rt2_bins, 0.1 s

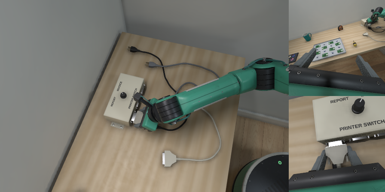R 536 -699 29, 34 -40 -85, -76 -65 0, 54. L 514 72 340, 52 -76 -39, -85 -40 -35, 110. Camera 642 -414 875, -18 -39 -90, -85 52 -5

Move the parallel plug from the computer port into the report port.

0 130 127 128 128 128 128 153 128 128 128 128 128 128 0
